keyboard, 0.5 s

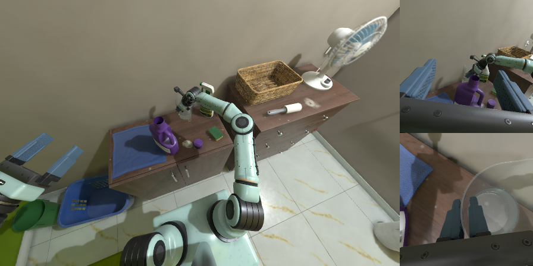R -139 670 605, -49 82 31, 45 -6 89, 14. L -367 315 156, 34 7 94, 94 3 -35, 94. Camera 808, 0 85 52, 100 0 0

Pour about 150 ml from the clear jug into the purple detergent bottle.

R> d16 r87 s65 k4 e4 l2 x14
